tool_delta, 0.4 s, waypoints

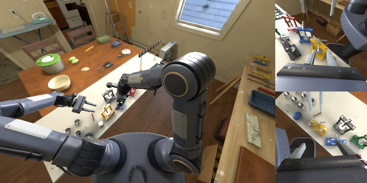R -142 559 325, -43 90 -4, -9 0 100, 110. L -317 612 296, 79 61 0, 2 -2 -100, 37. Camera 768, 0 81 59, 100 0 0

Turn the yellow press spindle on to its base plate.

R563479546501481497501 L457514503496510505500
